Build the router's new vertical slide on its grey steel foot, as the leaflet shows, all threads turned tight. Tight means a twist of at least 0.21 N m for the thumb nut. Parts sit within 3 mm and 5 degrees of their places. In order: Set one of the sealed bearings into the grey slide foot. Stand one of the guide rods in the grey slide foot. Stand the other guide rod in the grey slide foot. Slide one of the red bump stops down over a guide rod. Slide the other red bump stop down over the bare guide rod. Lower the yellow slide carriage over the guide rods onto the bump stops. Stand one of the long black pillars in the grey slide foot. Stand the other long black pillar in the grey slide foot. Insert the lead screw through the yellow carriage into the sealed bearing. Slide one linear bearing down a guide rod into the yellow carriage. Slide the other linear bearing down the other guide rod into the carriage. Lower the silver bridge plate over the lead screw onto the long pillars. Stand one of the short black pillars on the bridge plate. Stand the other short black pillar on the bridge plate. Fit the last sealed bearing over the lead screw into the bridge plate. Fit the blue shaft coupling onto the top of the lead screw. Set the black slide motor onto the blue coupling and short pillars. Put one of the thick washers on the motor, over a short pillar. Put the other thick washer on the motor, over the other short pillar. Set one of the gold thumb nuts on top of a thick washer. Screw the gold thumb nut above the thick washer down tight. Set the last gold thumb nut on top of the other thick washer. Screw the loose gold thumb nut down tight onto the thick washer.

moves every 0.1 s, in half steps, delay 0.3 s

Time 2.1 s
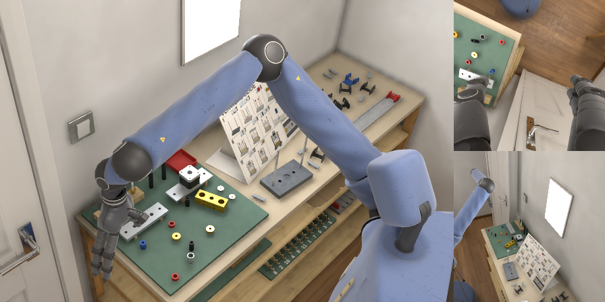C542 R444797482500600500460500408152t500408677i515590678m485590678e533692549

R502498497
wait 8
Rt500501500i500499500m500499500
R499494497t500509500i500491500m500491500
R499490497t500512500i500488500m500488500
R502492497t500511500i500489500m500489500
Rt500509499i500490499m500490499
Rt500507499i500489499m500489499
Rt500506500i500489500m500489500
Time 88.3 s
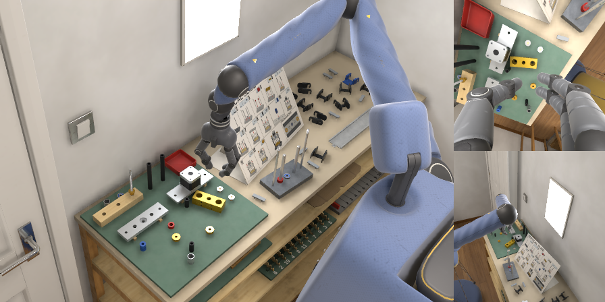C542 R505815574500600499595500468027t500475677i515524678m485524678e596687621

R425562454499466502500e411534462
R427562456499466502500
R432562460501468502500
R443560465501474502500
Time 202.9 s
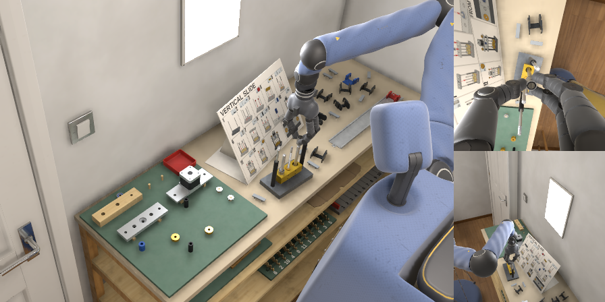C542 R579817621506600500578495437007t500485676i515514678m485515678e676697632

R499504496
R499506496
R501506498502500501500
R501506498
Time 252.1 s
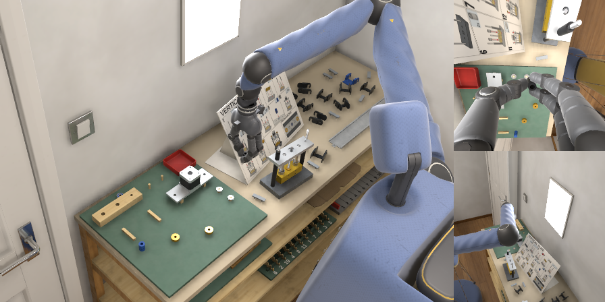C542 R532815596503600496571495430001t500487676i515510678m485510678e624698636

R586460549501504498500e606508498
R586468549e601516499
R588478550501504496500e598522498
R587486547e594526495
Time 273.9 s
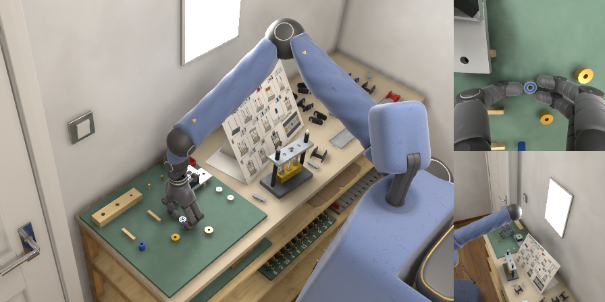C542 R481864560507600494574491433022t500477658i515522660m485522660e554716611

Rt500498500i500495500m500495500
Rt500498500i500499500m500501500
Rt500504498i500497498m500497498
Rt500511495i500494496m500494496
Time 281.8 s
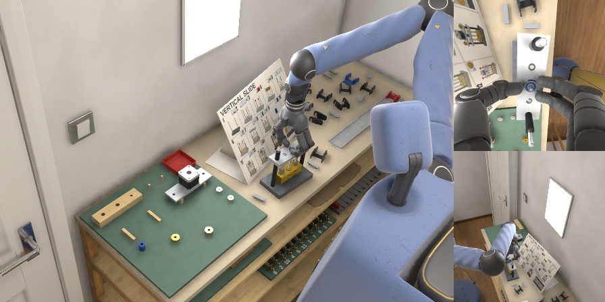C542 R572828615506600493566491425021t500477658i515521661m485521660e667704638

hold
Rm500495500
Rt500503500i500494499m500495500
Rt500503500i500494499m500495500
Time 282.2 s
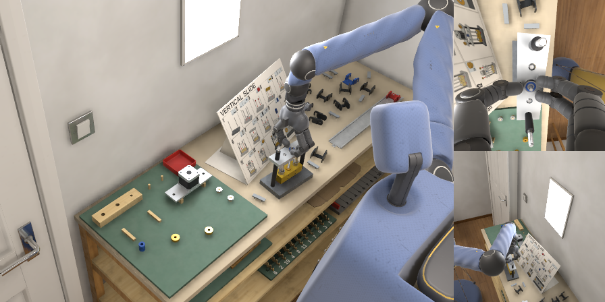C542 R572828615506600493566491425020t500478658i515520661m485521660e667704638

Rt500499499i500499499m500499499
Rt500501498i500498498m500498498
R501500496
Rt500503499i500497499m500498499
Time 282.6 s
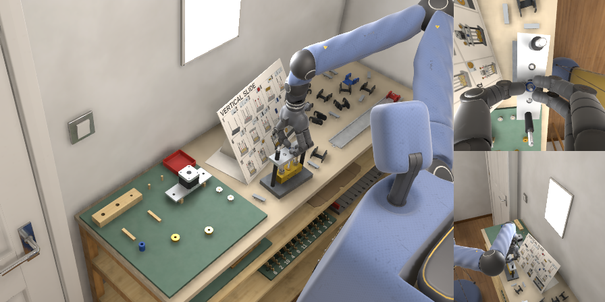C542 R572827615506600493566491425011t500482659i515514661m485516661e667703638

hold
hold
hold
Rt500501499i500498499
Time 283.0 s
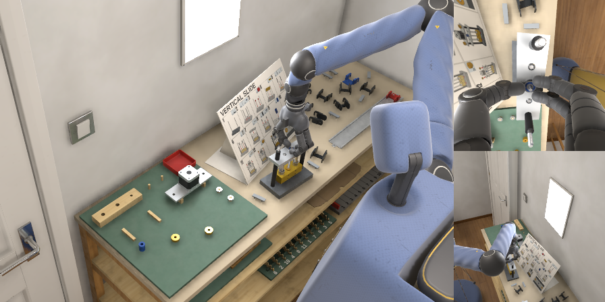C542 R573828615506600493566491425011t500481658i515514660m485515660e668704638

Rt500501500i500499500m500499500
Rt500499500i500501500m500501500
Rt500497500i500503500m500503500
Rt500495500i500505500m500505500
Rt500495500i500505500m500505500
Rt500495500
hold
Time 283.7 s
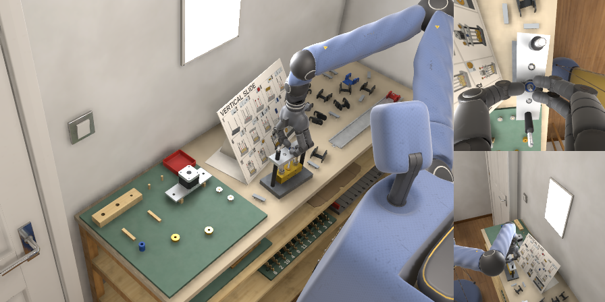C542 R573828615506600493566491425014t500480658i515516661m485517660e667704638

hold
Rt500498501
Rt500499501
hold
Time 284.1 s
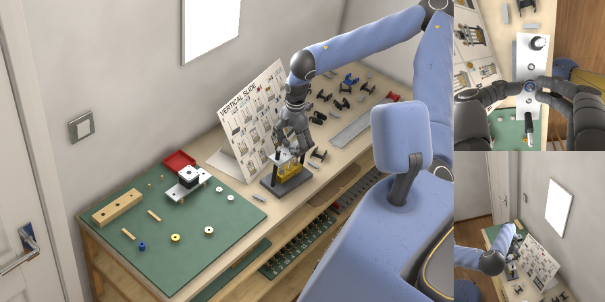C542 R573828615506600493566491425023t500476658i515520661m485521660e668704638

hold
R499484498t500500501
R499470496
R501458496t500502501i500502500e511482488
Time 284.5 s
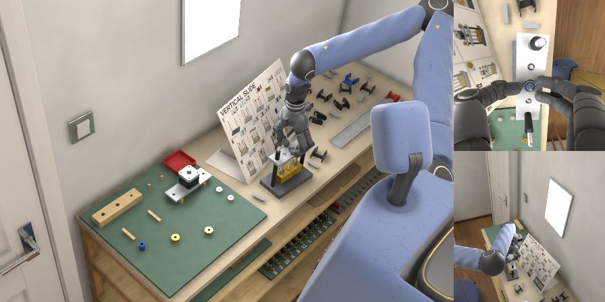C542 R573828615506600493566491425023t500475658i515520661m485521660e668704638

R501452496t500502500
R499458496
R499472496t500501499i500500499
R501486498
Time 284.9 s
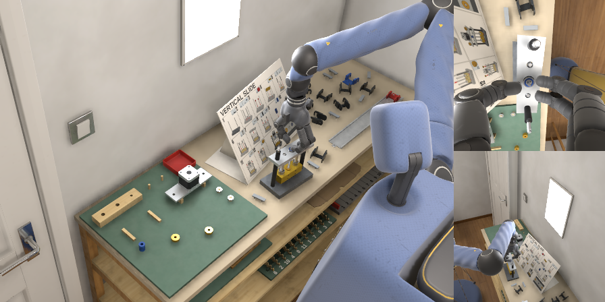C542 R573821615506600493566491425023t500475659i515521661m485521660e669701636

hold
hold
hold
hold
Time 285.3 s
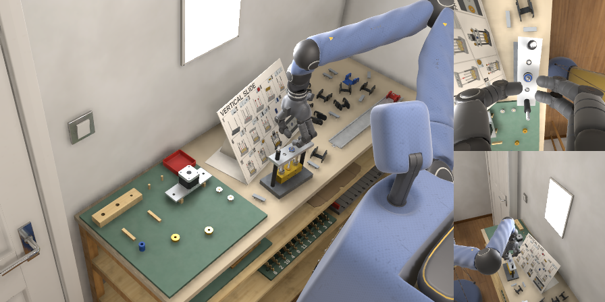C542 R572816615506600493566491425022t500477658i515521660m485521660e670698635

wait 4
Rt500498503i500503503m500503502
Rt500487512i500517513m500517513
Rt500459521i500543520m500542520
Rt500442517i500557516m500557516
Rt500450507i500551505m500551505
hold
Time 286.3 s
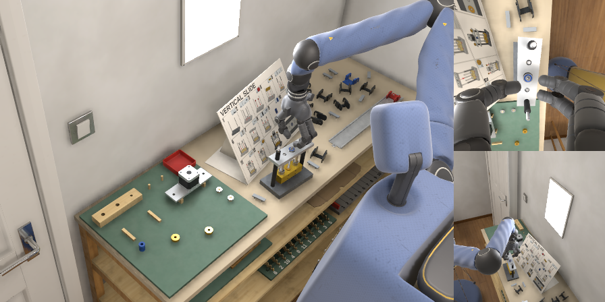C542 R572816615506600493566491425038t500470666i515530668m485530668e670698635

Rt500485496i500514497m500514497
hold
hold
hold
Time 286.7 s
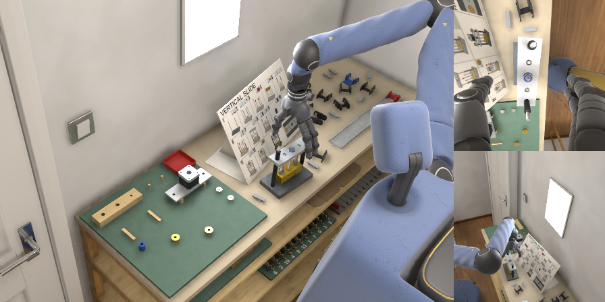C542 R572816614506600493566491425150t500414679i515587679m485587679e670698635

R487490486500498500500t500509500i500491500m500492500
R474484479500496500500t500513500i500488500m500488500
R462486472500496500500t500512500i500488500m500489500
R455492466500496500500t500509499i500489499m500490499e451482500
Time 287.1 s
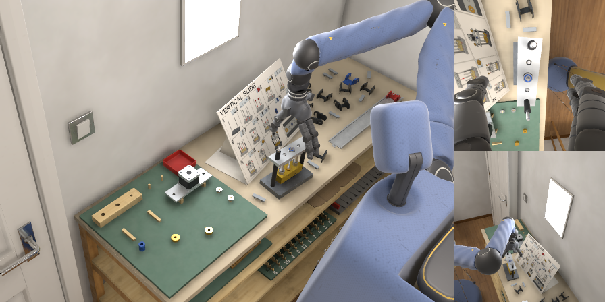C542 R572816614506600493566491425152t500408676i515590678m485590678e670698635

R454496463500496500500t500507500i500489500m500489500e447480499
R452496463502494501500t500506500i500489500m500489500e447484499
R448498460501494502500t500506500i500488500m500489500e442492500
R439498455499494502500t500507500i500488500m500489500e435490498
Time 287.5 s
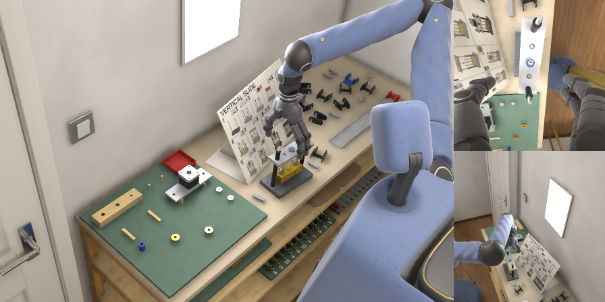C542 R564814608507600493568490427129t500423677i515574678m485575678e661694634

R429500448499494502500t500507500i500488500m500489500e419488495
R418506442499492502500t500508500i500488500m500489500e405490492
R413510436499490502500t500508500i500488500m500488500e399494490
R413514436499490502500t500509500i500488500m500488500e398500488
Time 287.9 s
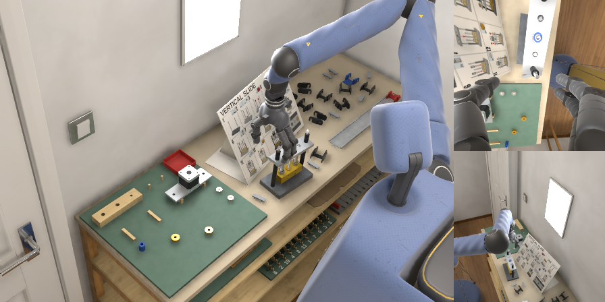C542 R552815600507600494571491430107t500431677i515560678m485561678e646690633

R415516439499492502500t500509500i500488500m500488500e400504487
R417520439499492502500t500510500i500488500m500488500e401508485
R417522439501492502500t500509500i500488500m500488500e400512480
R417524439501492502500t500511500i500488500m500488500e402516479
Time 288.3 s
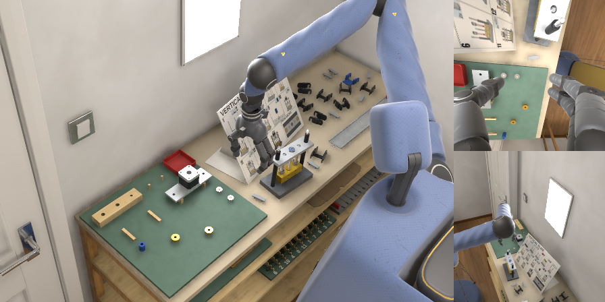C542 R533818587507600495576491435084t500441677i515546678m485548678e623687630

R417526437499492504500t500512500i500488500m500487500e403520475
R419528440499492502500t500512500i500489500m500487500e406520472
R419528440499490502500t500512500i500495500m500494500e405524467
R417530439501490502500t500512500i500496500m500495500e408526466
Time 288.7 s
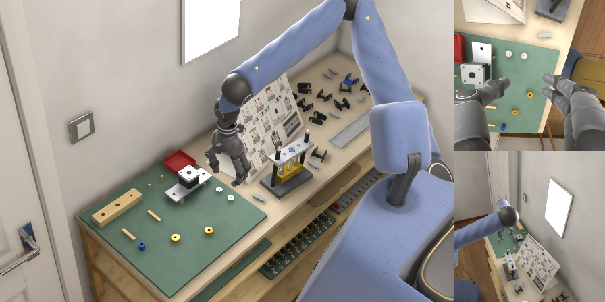C542 R514823574507600496580492440058t500453677i515532678m485534678e599688624

R419528440501492504500t500513500e411526462
R419530440501492502500t500502499i500497499m500497499e414528459
R418528442501492502500t500502499i500496499m500496499e415528453
R419530440499492502500t500502500i500499500m500499500e416532451
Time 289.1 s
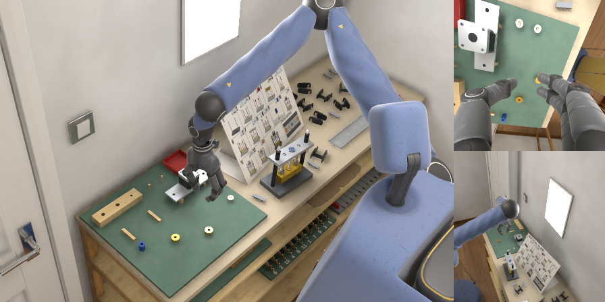C542 R496830562507600497584493446035t500467677i515524678m485524678e577692616

R419528440499492502500t500506499i500498499m500498499e420530448
R417530439501492502500t500506499e419534444
R417530439501492502500t500502500i500502500m500501500e424534441
R419528440501492502500i500501500m500501500e427534438
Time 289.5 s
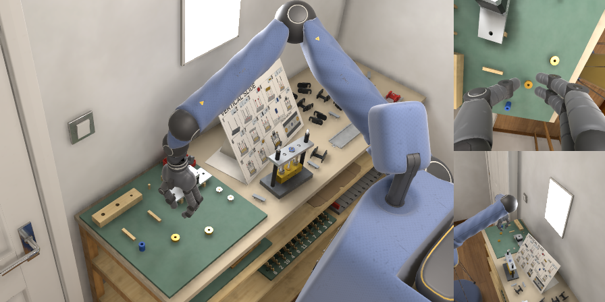C542 R478837549507600497587493451027t500472676i515521678m485522678e558698605

R424528443501492502500t500501500i500499500m500499500e435534440
R429524448501492502500t500500501i500501501m500502501e443532442
R446518461499494502500e458526456
R465510474i500502501
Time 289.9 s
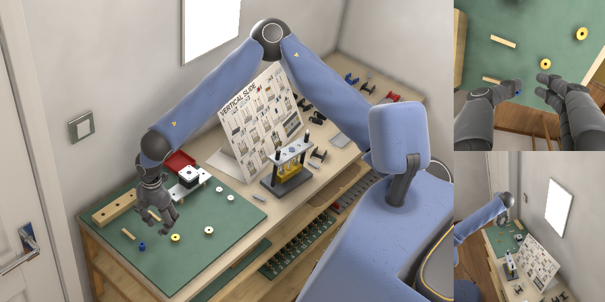C542 R460844537506600498590493456024t500475676i515522677m485521677e541704591

R485502488501498502500m500501500
hold
R502498501499500502500
hold
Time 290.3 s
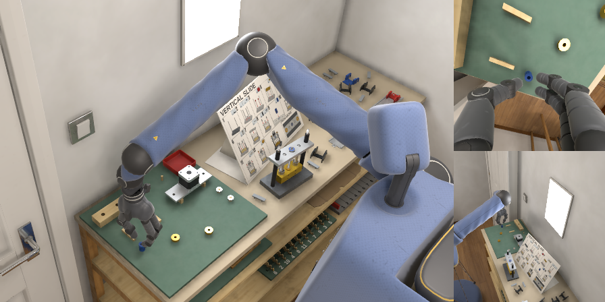C542 R450848530506600498591494460025t500475677i515522678m485523678e531709580

R502500501
R502512501
R501526502
R499534502
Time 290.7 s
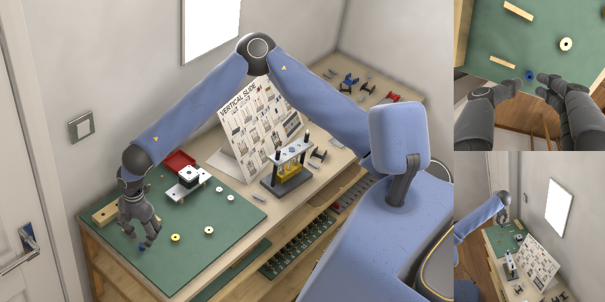C542 R450848530505600498592495460025t500475677i515523678m485523678e531710580

R500534500
R501528498
R501520496
R501510496
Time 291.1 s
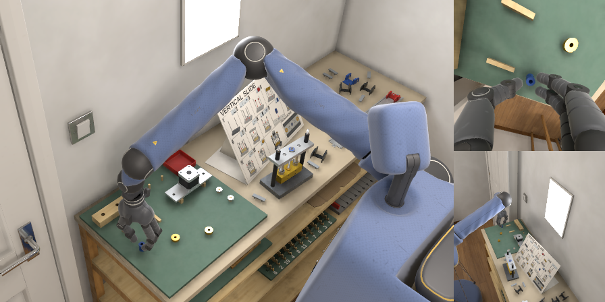C542 R450854530505600498592494460025t500475677i515523678m485523678e530713581

hold
hold
hold
hold
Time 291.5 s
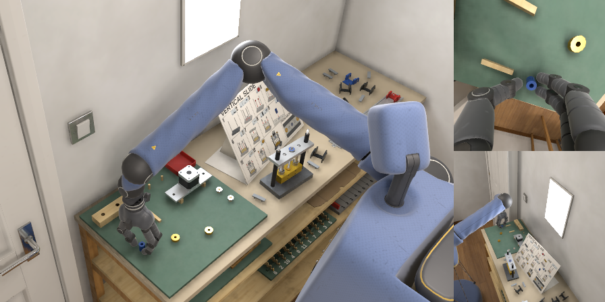C542 R450858530505600498592495460025t500475677i515523678m485523678e528717581

R502498501
hold
hold
R501498498
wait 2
Rt500506500i500495500m500495500
hold
Rt500506500i500495500m500495500
Rt500506500i500495500m500495500
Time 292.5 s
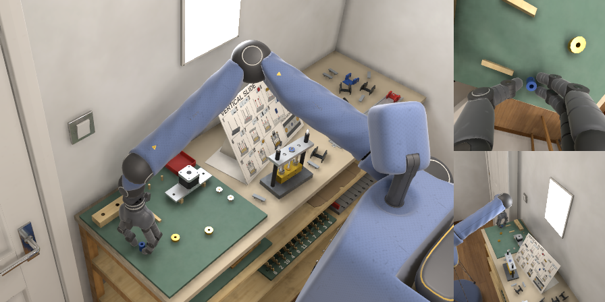C542 R450858531505600498592495460025t500475677i515523678m485523678e529717581

Rt500506500i500495500m500495500
Rt500506500i500495500m500495500
Rt500501500i500495500m500499500
Rt500503498i500498499m500498499
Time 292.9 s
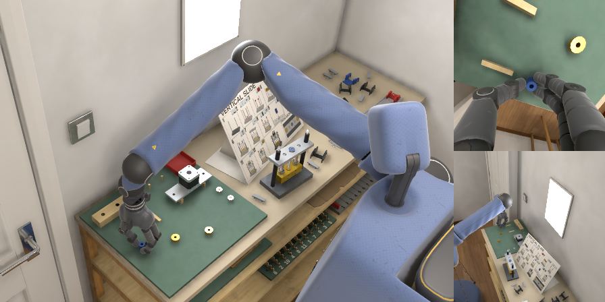C542 R450858531505600498592495460011t500483677i515517678m485517678e529717581

Rt500506497i500496498m500495498
Ri500497498m500496498
Rt500505498i500498499
Rm500497499
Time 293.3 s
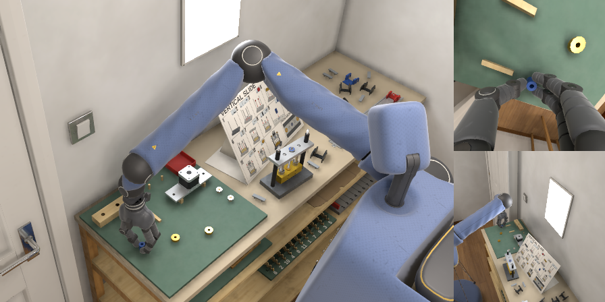C542 R450858531505600498592495460008t500485677i515514679m485516678e529716581

hold
Ri500497499
hold
R508488502500502500500
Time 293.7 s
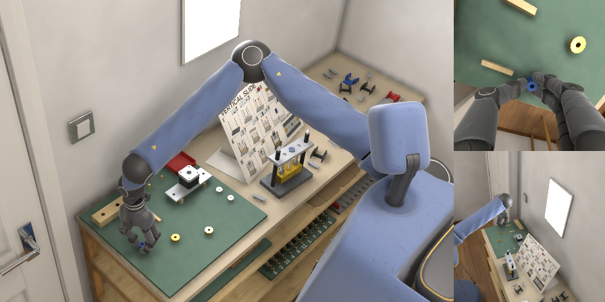C542 R450858531505600498592495460007t500485677i515515678m485515678e529717581

R518472511
R532460521500504500500
R550458531500504500500m500496498e541466540
R560458540500506500500t500505498i500496498e552464548
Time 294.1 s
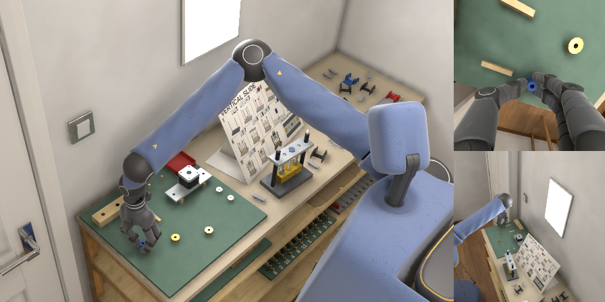C542 R451856531505600498591495459007t500485677i515515678m485516678e529716582

R562458541500506500500e553468549
R566458542499506498500t500506498m500496499e557470550
R568454547499506498500
R574452550501508498500
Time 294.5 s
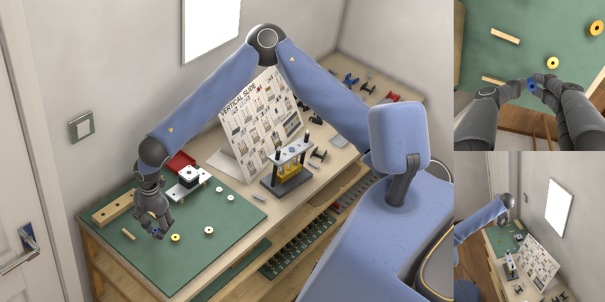C542 R462848539504600498590495456007t500485677i515514678m485515678e538708590

R577450553501508498500
R581450554501508498500e582464550
R581448554501508498500e587462545
R582448552501508498500e592466544
